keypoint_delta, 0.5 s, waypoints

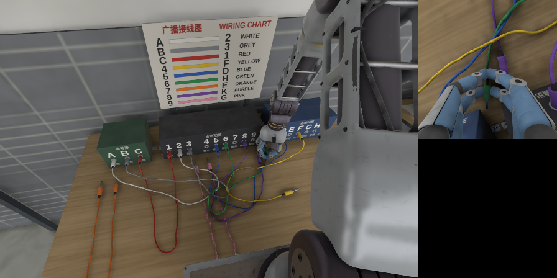R 243 623 505, -1 100 -5, -98 0 20, 0, tips 18 -4 146, 18 4 146, -18 11 144, -18 -12 144. Base. Head -10 47. Camera 637, 0 73 69, 100 0 0

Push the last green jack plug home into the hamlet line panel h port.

R507460500500499499500499499t500530479i500458467m500462475r500538475 B500500500
